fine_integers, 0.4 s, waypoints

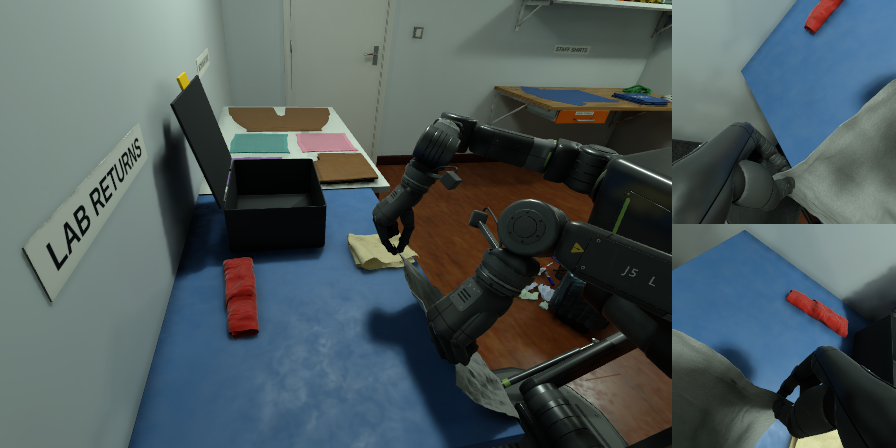R 547 -149 143, -23 10 -97, 97 0 -23, 0, tips 16 42 122, 17 54 124, 7 45 63, -10 43 56, -22 42 51. L 548 120 142, -23 14 -96, -97 0 23, 0, tips 14 -42 124, 17 -54 125, 6 -45 63, -10 -43 56, -22 -41 51. Base. Camera 812 411 577, -19 -82 -53, -98 19 5
54737,-14931,14279,-20688,-20413,1328,0,1563,4187,12220,1695,5401,12423,667,4466,6284,-1043,4258,5592,-2195,4182,5102,54814,12008,14222,21371,-21773,-4053,0,1397,-4176,12366,1662,-5426,12501,614,-4490,6280,-976,-4258,5571,-2170,-4144,5120,0,0,0

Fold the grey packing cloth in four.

57495,-14966,12838,-20702,-20442,1220,0,1712,5233,11784,1885,4208,11877,665,4465,6271,-1065,4291,5572,-2156,4179,5101,57613,11942,12828,21414,-21813,-3898,0,1719,-5667,11801,1951,-3873,11884,611,-4495,6276,-1001,-4254,5559,-2136,-4143,5127,2,-16,2
